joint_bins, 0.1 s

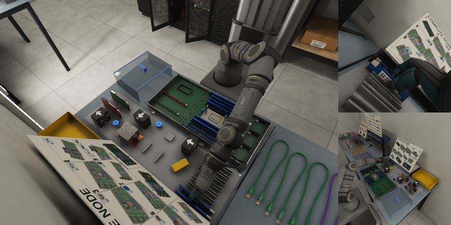R joints -53 51 -44 74 -23 8 61, 686 227 27, 47 -1 -88, 88 -1 47, 8, tips 13 29 105, 18 50 105, 3 50 105. Torso joints 368. Base. Camera 823 269 684, -42 -40 -81, -63 77 -5

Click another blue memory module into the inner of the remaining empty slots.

128 128 128 128 128 128 128 0 128 128 128 128 128 128 128 128 128 128 128 128 128
